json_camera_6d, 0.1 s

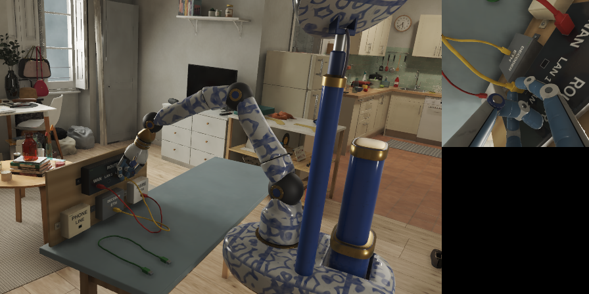R -364 112 1421, -49 80 36, -77 -59 25, 19, tips 0 28 102, 13 1 147, -12 1 146. Base. Camera 710, 8 -96 -27
{"arm": {"position": [-0.364, 0.112, 1.421], "rotation": [-0.410, 0.155, -0.899, -0.771, -0.586, 0.251], "gripper": 0.019, "thumb": [0.000, 0.028, 0.102], "index": [0.013, 0.001, 0.147], "middle": [-0.012, 0.001, 0.146]}, "base": [0.000, 0.000, 0.000]}

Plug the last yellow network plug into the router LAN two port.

{"arm": {"position": [-0.370, 0.112, 1.424], "rotation": [-0.411, 0.154, -0.899, -0.768, -0.590, 0.250], "gripper": 0.004, "thumb": [0.000, 0.028, 0.102], "index": [-0.003, 0.001, 0.140], "middle": [0.004, 0.001, 0.139]}, "base": [0.000, 0.000, 0.000]}
